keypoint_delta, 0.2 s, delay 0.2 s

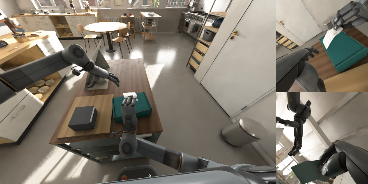R -44 393 318, 14 17 98, -11 -98 19, 0, tips 17 42 123, 24 55 124, 6 53 124, -13 50 120. L -209 390 416, -14 99 -5, -94 -15 -31, 96, tips 17 37 106, 32 -130 106, 6 -131 107, -21 -131 104. Base. Camera 1413, 0 72 69, 100 0 0

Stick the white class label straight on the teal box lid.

R500527498499491502495491501t501507498i500494498m500496498r500500500 L500500500t500500500i500499500m500501500r500500500 B500500500
